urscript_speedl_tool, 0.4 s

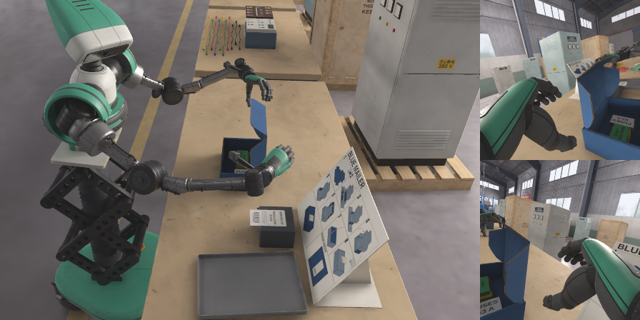R 139 813 1189, 7 66 75, 66 -59 46, 75, tips 15 2 125, 21 91 126, 4 92 125, -12 93 122, -28 94 108. L 98 815 1630, 5 67 -74, -65 59 49, 75, tips 15 -2 124, 21 -92 125, 4 -92 125, -13 -92 121, -27 -92 108. Base. Camera 1012, 2 56 83, 100 -4 0

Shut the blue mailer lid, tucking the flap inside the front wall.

speedl(in_tool([-0.001, 0.000, 0.001, 0.00, 0.00, 0.00]), a=5) # right
rq_move(57) # right
set_thumb([0.000, 0.000, 0.000]) # right
set_index([0.000, 0.000, 0.000]) # right
set_middle([0.000, 0.000, 0.000]) # right
set_ring([0.000, 0.000, 0.000]) # right
set_little([0.000, 0.000, 0.000]) # right
speedl(in_tool([-0.051, -0.102, 0.041, 0.00, 0.03, 0.01]), a=5) # left
rq_move(55) # left
set_thumb([0.000, 0.000, 0.000]) # left
set_index([0.000, 0.000, 0.000]) # left
set_middle([0.000, 0.000, 0.000]) # left
set_ring([0.000, 0.000, 0.000]) # left
set_little([0.000, 0.000, 0.000]) # left
set_base([0.000, 0.000, 0.000])
